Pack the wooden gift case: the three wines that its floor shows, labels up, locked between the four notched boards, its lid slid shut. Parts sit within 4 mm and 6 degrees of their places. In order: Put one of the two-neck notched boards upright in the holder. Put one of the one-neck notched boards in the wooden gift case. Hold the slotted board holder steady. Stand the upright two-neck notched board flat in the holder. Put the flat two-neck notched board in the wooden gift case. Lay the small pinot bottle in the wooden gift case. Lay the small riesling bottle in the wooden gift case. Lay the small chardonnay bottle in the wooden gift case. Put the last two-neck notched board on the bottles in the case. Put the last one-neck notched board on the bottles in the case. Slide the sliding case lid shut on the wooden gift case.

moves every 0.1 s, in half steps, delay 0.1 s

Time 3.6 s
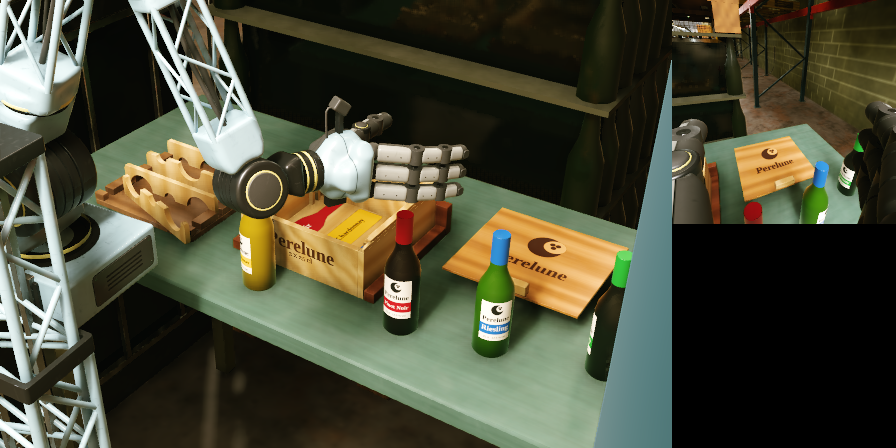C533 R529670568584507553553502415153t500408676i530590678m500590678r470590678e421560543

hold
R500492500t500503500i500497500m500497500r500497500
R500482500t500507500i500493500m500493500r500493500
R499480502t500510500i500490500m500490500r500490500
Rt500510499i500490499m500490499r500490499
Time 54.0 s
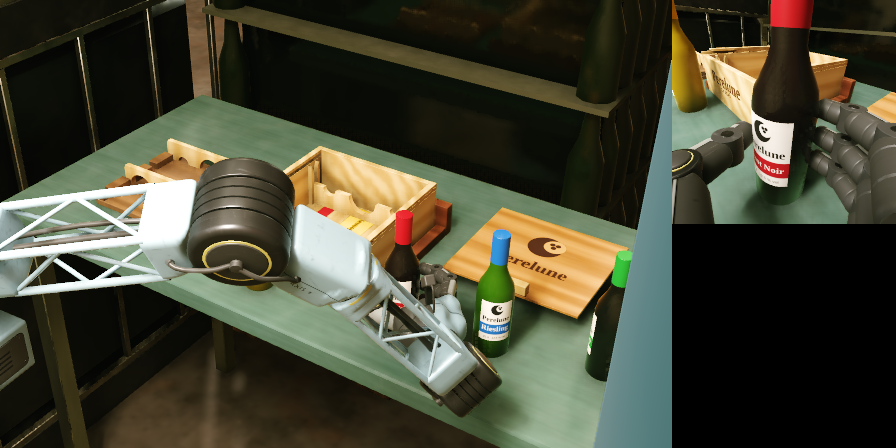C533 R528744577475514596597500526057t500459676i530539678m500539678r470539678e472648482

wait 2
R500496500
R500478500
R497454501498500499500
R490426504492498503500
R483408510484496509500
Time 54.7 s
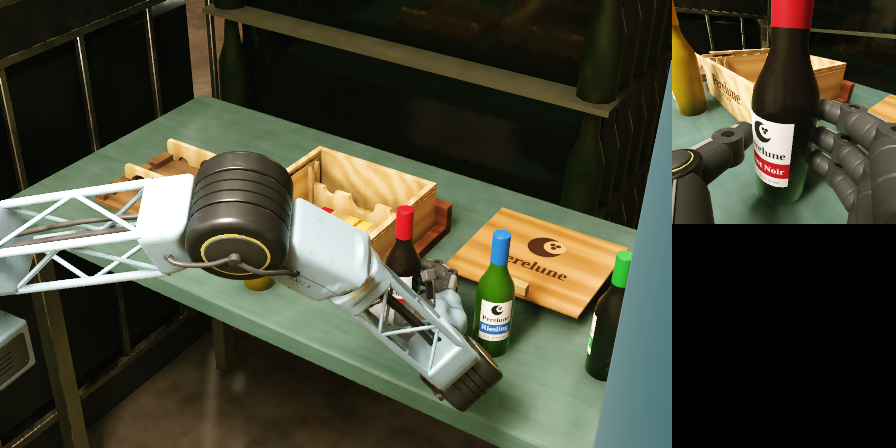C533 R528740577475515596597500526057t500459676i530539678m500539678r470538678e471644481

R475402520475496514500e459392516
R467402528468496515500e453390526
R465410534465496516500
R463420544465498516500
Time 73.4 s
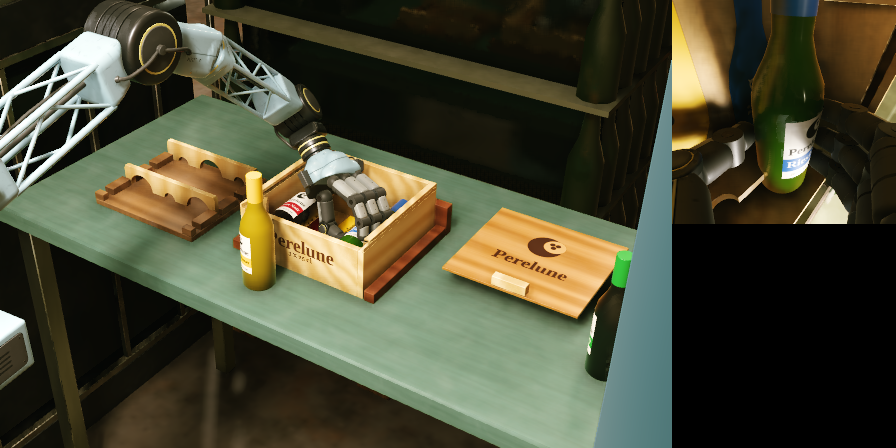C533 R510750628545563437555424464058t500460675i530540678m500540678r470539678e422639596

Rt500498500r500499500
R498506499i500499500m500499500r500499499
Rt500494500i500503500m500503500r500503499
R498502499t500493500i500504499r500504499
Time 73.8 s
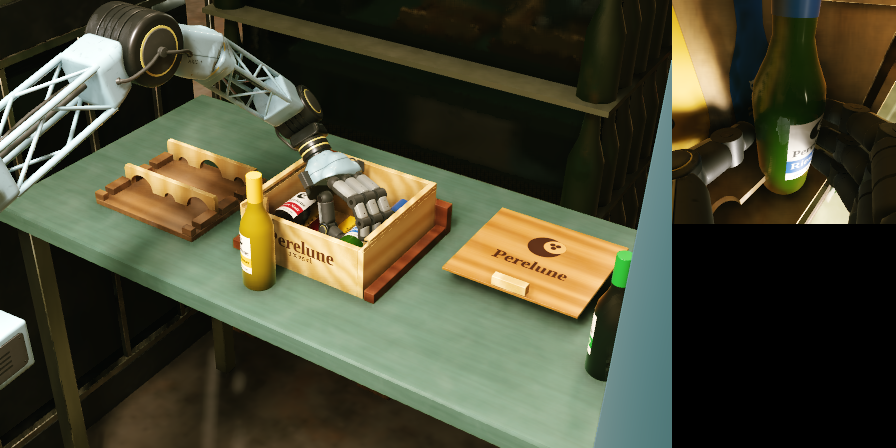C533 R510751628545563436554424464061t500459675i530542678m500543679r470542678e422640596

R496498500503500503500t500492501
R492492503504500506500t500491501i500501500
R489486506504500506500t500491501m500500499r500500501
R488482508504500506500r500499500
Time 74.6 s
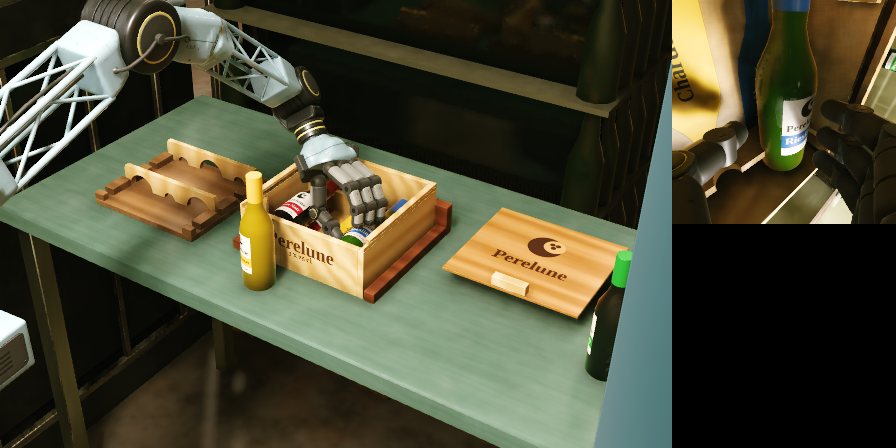C533 R505744631540569440560431460071t500451676i530545678m500544678r470544678e422633593

R482446512503500503500
R483430510503500503500e485458490
R488420508e483458489
R494426504e485464488
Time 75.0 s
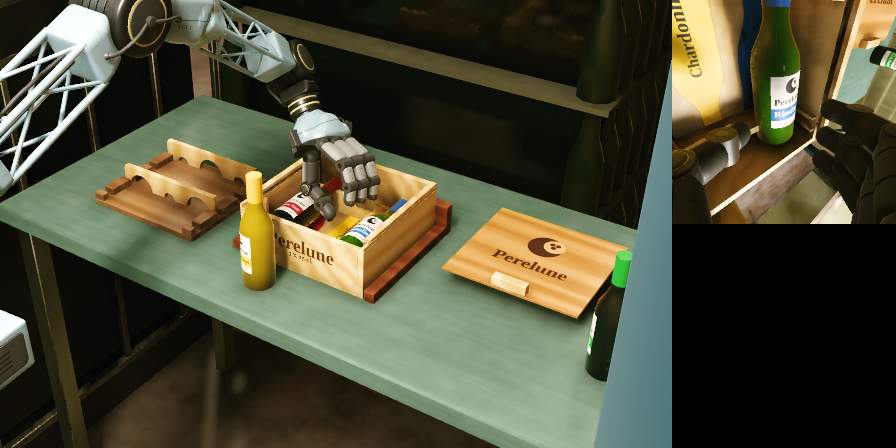C533 R502731633538572442562434458068t500453676i530545678m500544678r470544678e420625590

R497442503e490474492
R497458501
R498478499
R500492500
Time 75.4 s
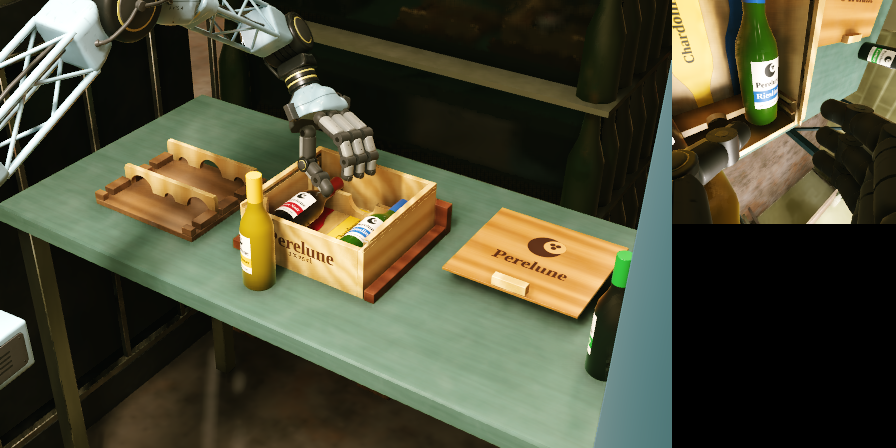C533 R501720634537572442562434458068t500453676i530545678m500544678r470544678e417618588

hold
hold
R493484495504500495500t500499500i500502500m500502500r500502500
R485466490511498489500t500495500i500505500m500506500r500506500
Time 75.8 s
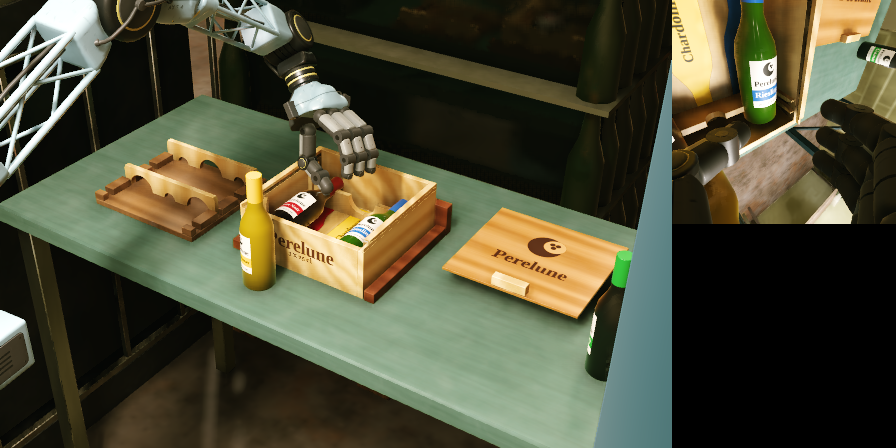C533 R501720634538572442562434458068t500453676i530545678m500544678r470544678e417618587

R472448483519496486500t500492500i500508500m500509500r500509500e473414448
R465444480524496484500t500490500i500509500m500510500r500510500e477404428
R458446477524496482500i500507500e473402421
R446452474525496480500e456406427
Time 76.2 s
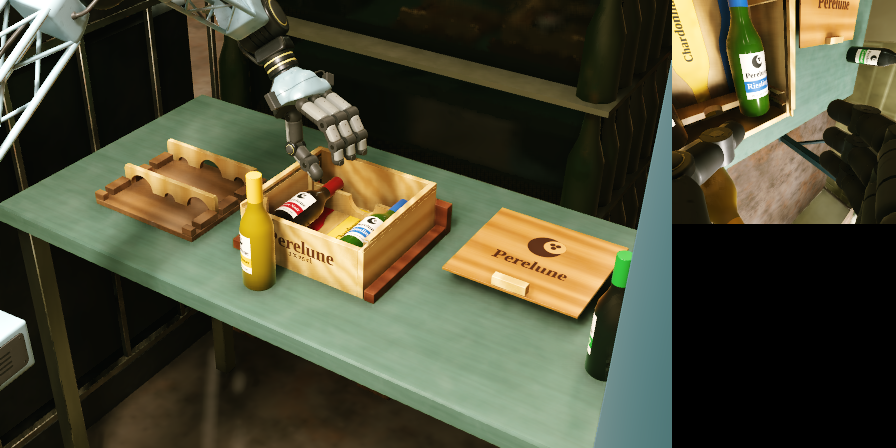C533 R495709630548575453556434450085t500445676i530553678m500553678r470553678e412601578

R437460475526496478500
R431470473529498477500
R428480471529498477500
R426490470529500477500
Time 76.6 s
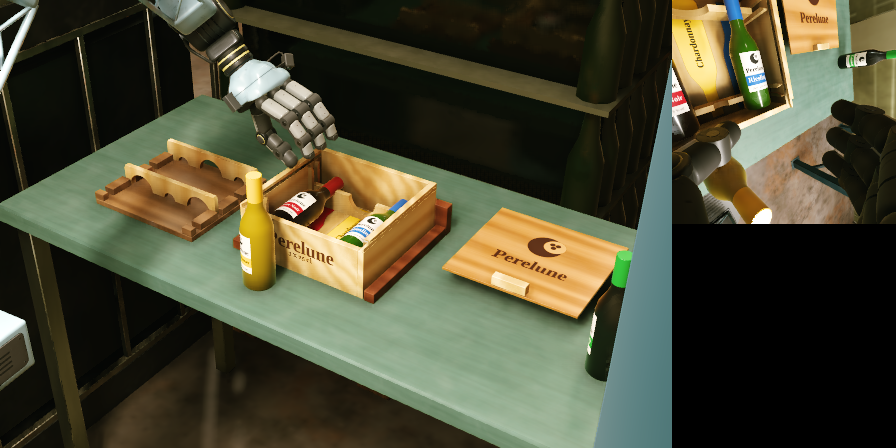C533 R482701625562573470546436438090t500443676i530555678m500555678r470555678e400582563

R425500472529502477500
R425508472527502476500
R425516472527504476500
R426524475529504477500
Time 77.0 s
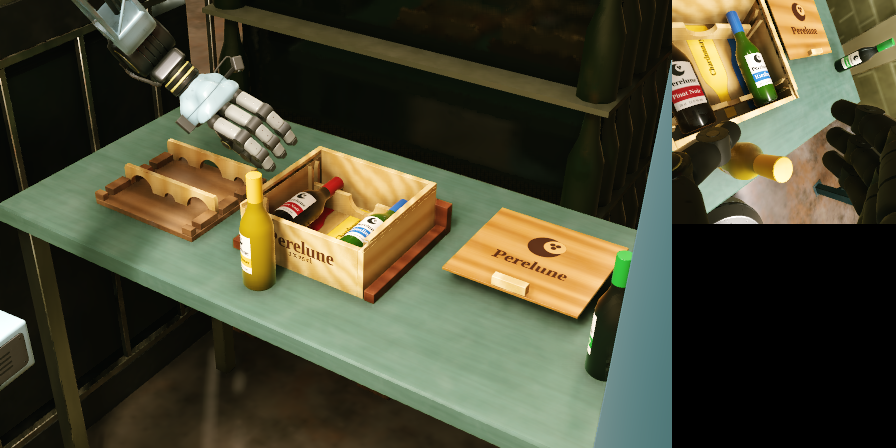C533 R466701619574565485535444425090t500443676i530555678m500555678r470555678e385572556

R430534476529504477500
R434540476526506478500
R442550479526506478500
R447558481528506479500
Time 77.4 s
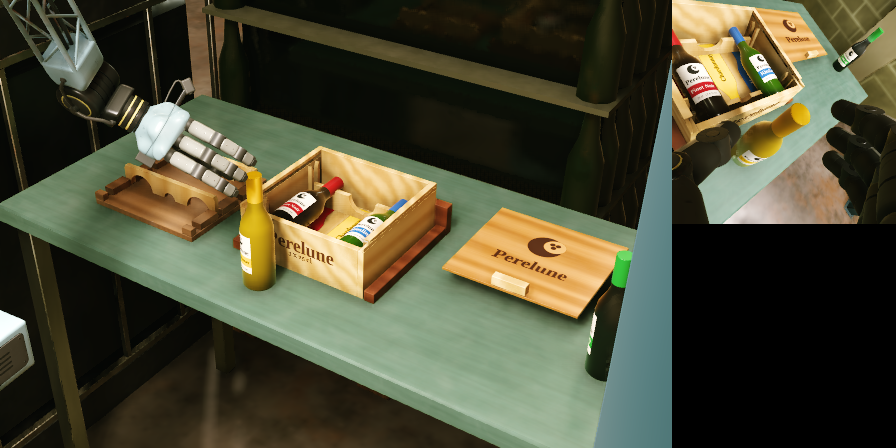C533 R451708614584554495523456413090t500443676i530555678m500555678r470555678e376571558

R455566482528506479500
R465574484528504479500
R475580486528502479500e493578605
R487578490526500482500e489586603
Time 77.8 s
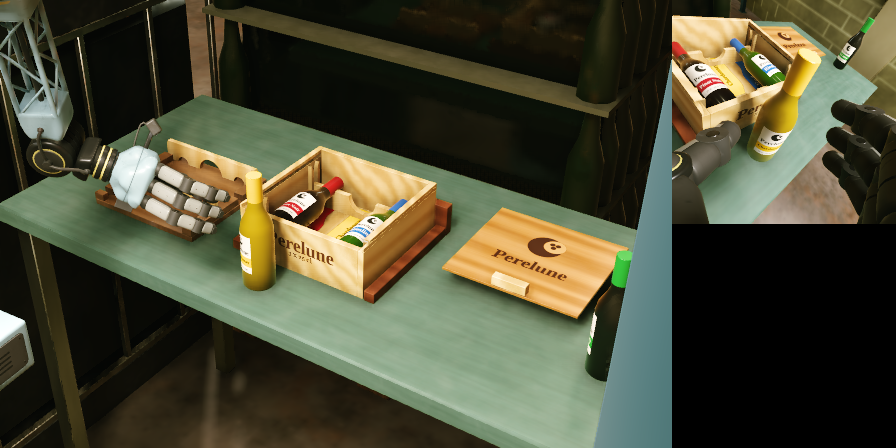C533 R442723610591540502515472405090t500443676i530555678m500555678r470555678e374581574

R494574493524500484500
R503574493523500485500
R511576494522496487500
R517572496522494487500
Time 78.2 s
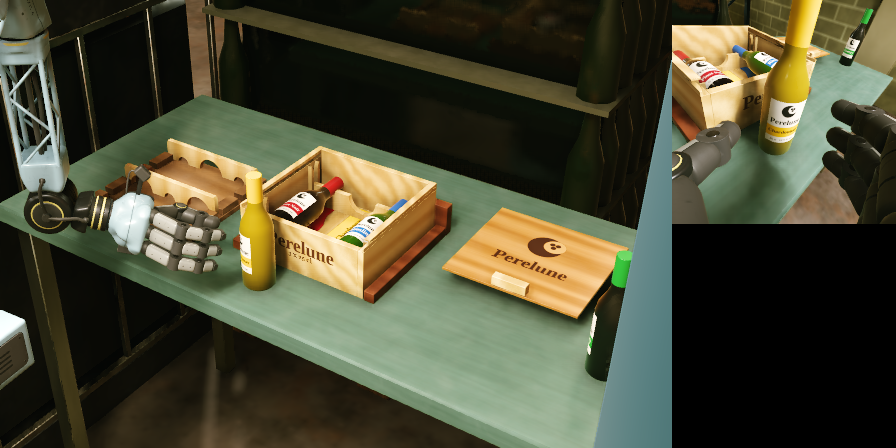C533 R442739609596528509513488402090t500443676i530555678m500555678r470555678e374600595

R516562498519496490500
R513548499514496493500
R509526499
hold
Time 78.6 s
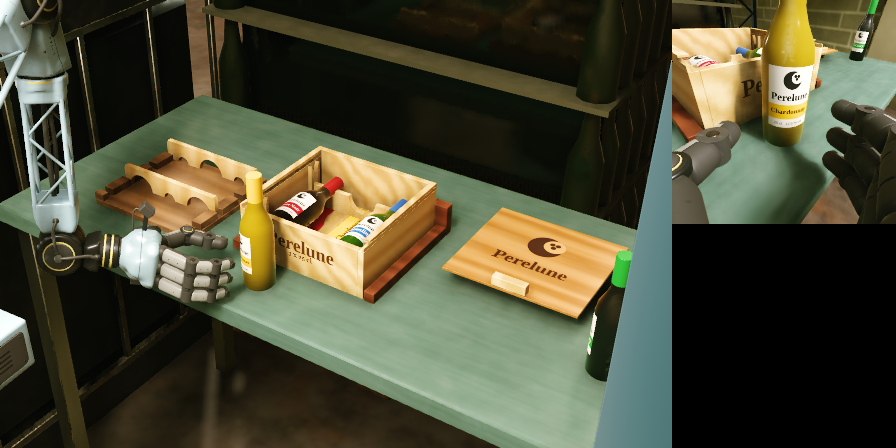C533 R445751608597520515516499401090t500443676i530555678m500555678r470555678e377620608

hold
hold
R522500500502500501500t500502500i500499500m500499500r500498500
R544502503503498499500t500505500i500495500m500495500r500495500
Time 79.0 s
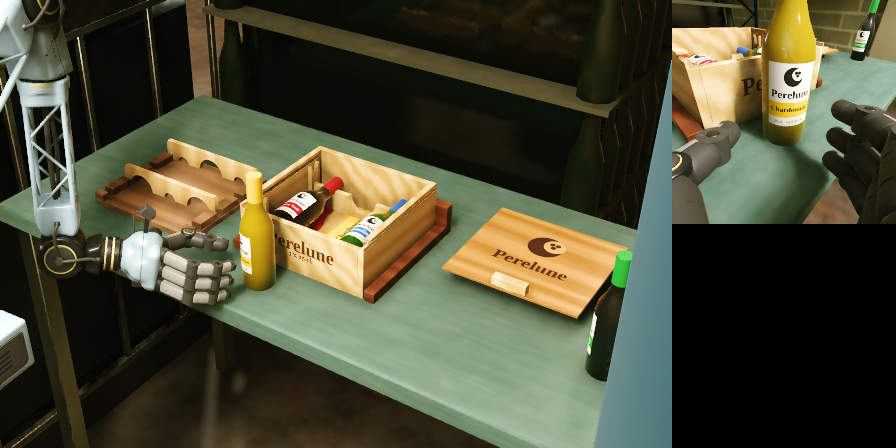C533 R445751609597520516516499401090t500443676i530555678m500555678r470555678e377622608

R558506506
R558506510t500505500i500495500m500495500r500495500
R546504508t500505500i500495500m500495500r500495500
R531504504t500505500i500495500m500495500r500495500
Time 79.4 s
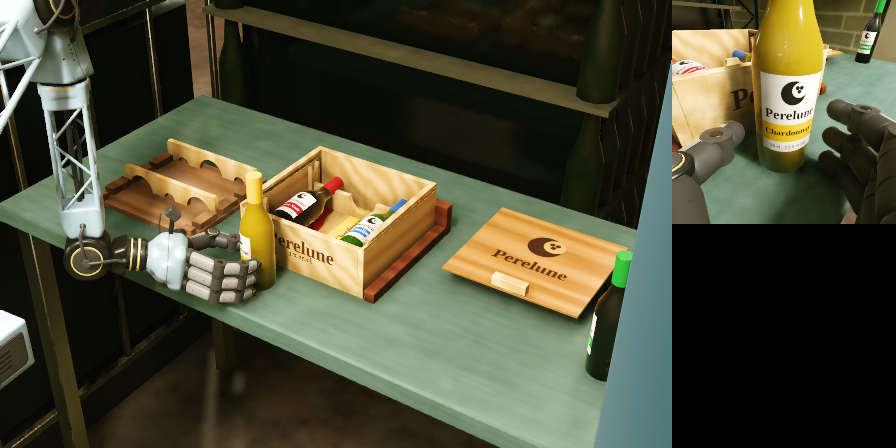C533 R458752610597519516517500401080t500447676i530550678m500550678r470550678e383623608

R514502501t500505500i500495500m500495500r500495500
Rt500505500i500495500m500495500r500495500
Rt500505500i500495500m500495500r500495500
Rt500505500i500495500m500495500r500495500
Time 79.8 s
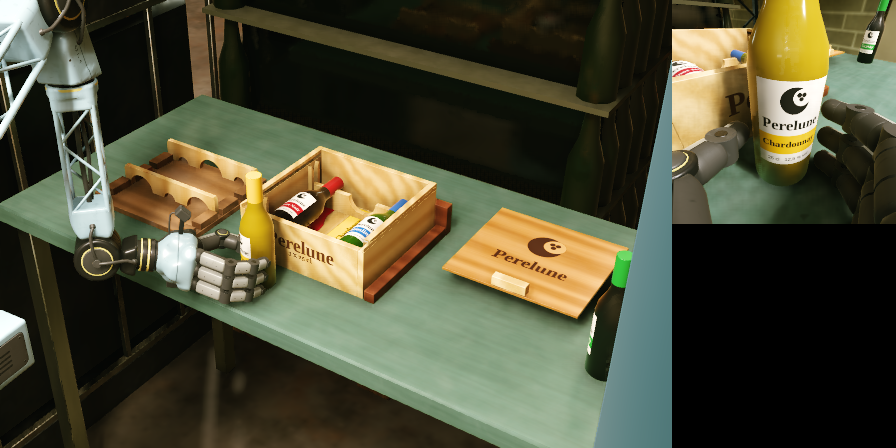C533 R460753611597519517517500401069t500453676i530545678m500545678r470545678e386624607

Rt500505500i500495500m500495500r500495500
Rt500505500i500495500m500495500r500495500
Rt500505500i500495500m500495500r500495500
Rt500500499i500494500m500499500r500500501
Rt500505499i500498499m500498499r500498500
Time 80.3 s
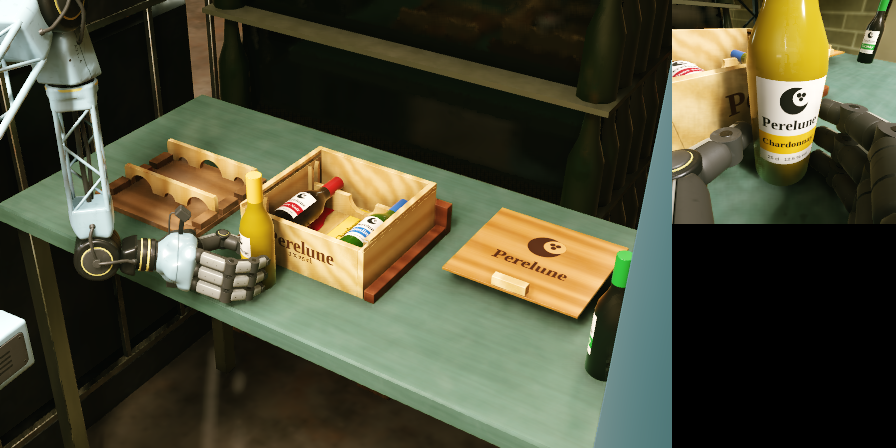C533 R460753611597519517517500401060t500457676i530539678m500540678r470540678e386623607

Rt500514497i500494499m500494499r500494499
Rt500522495i500491498m500489498r500490498
Rt500523495i500489498m500489498r500489498
Ri500488498m500487498r500488498
R501496498
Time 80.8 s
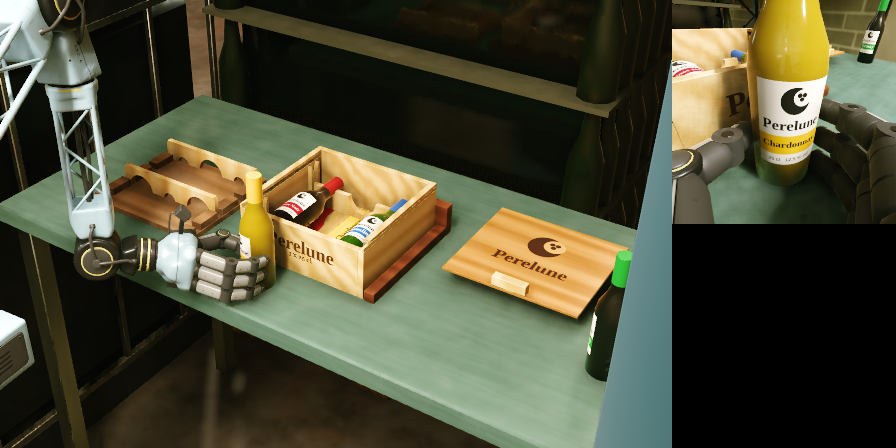C533 R460753611597519517517500401057t500459676i530538678m500539678r470539678e386623607

R501478498
R501458498502502501500i500488497
R498448495510506506500
R497446490519510512500
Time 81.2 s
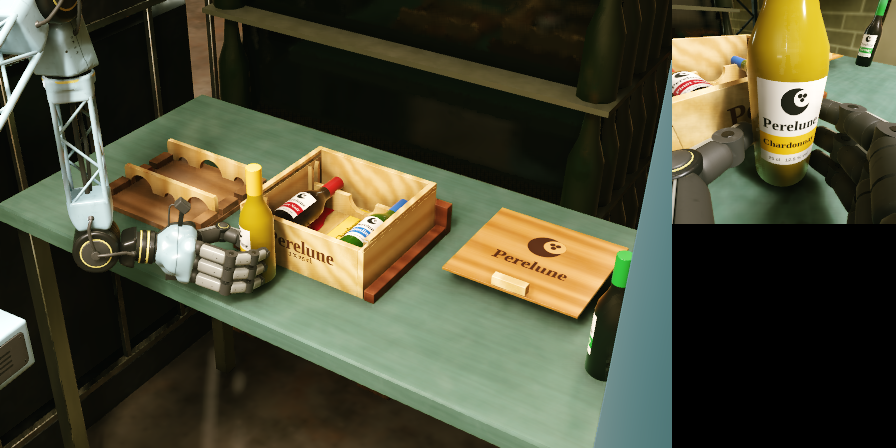C533 R460747611597520516516501401057t500459676i530538678m500538678r470538678e385619605

R500448489526514517500
R501456487529516518500
R501460487529516518500
R501462487529516518500
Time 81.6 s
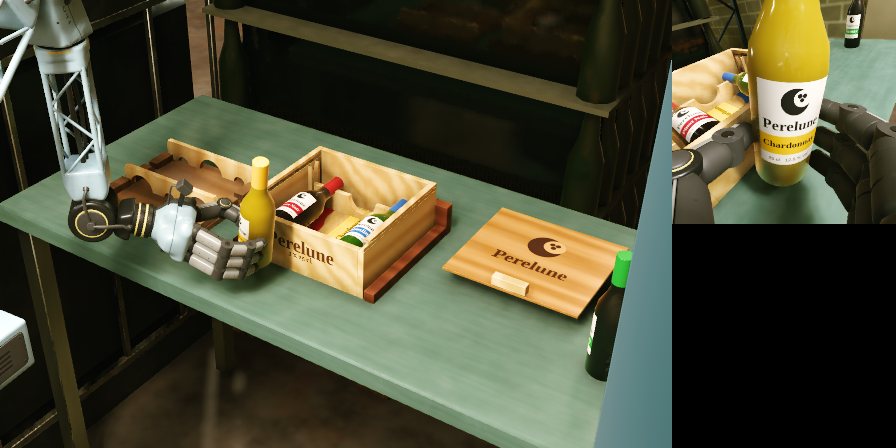C533 R460738608595530511504522403057t500459676i530538678m500539678r470538678e387603593

R502462490529516518500
R505464493528516517500
R506466496528516516500
R504466495528516516500
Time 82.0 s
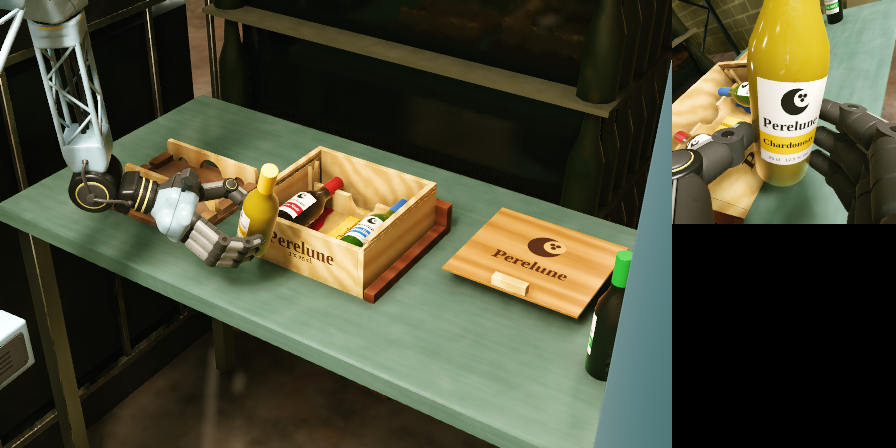C533 R461731606591540507488542410057t500459676i530538678m500539678r470538678e389590580

R504468495530516516500
R506468496530518516500
R509470499528518516500
R508470501529518514500
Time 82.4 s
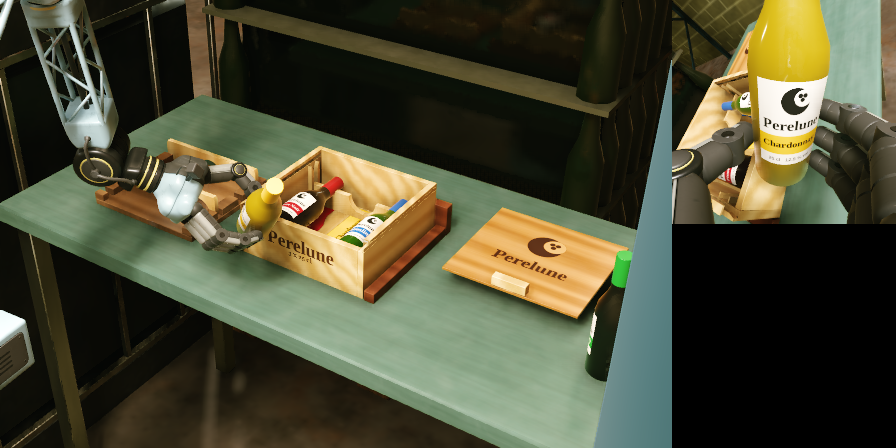C533 R462724605587550505471559425057t500459676i530538678m500539678r470538678e389581568

R509470499529518514500
R510472502529516514500
R511474504529516514500
R512476507529518514500
